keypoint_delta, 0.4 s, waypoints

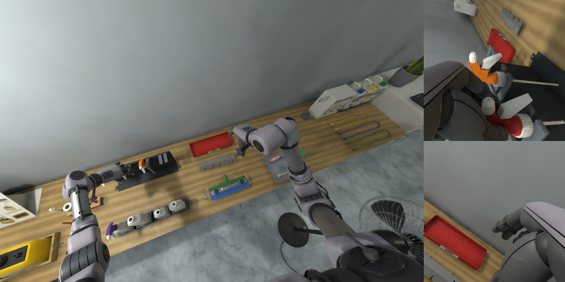R 114 565 299, 0 100 0, -35 0 94, 96, tips 15 -12 123, 26 105 124, 5 106 125, -16 106 122, -40 102 103. L -506 781 240, -19 81 55, -94 1 -34, 13, tips 15 -33 125, 22 -60 126, 5 -60 126, -11 -40 66, -27 -37 59. Base. Camera 1040, 0 88 48, 100 0 0

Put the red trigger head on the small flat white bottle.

R500500500 L510487472511500503487500495t505461480i498520491m500519490r500500495l500500496 B500500500
